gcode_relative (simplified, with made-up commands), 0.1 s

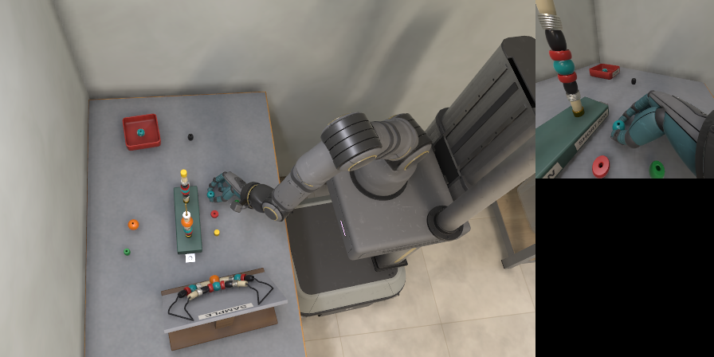R 469 -56 774, 67 0 -74, 0 -100 0, 6, tips 13 25 104, 13 52 105, 6 36 60. Base. Camera 570 431 1959, -19 -38 -90, -97 22 11

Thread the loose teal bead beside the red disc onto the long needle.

G91 G1 X0.4 Y0.7 Z11.9 A0.0 B0.0 C0.0 S0.0
